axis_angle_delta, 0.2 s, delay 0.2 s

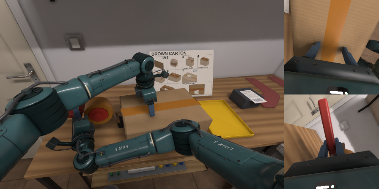R 522 166 178, 95 30 9, 1 -31 95, 22. L 508 -134 163, 0 -15 -99, -100 0 0, 72. Base. Head -12 38. Camera 113 -16 552, 77 -17 -62, -21 -98 0

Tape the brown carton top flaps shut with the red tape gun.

right position: 0.3 1.6 2.8; rotation: 0.99 -0.01 -0.10 9.1; gripper: 0.0
left position: 0.0 0.1 -0.2; rotation: -0.88 0.46 0.12 0.3
base: 0.0 0.0 0.0
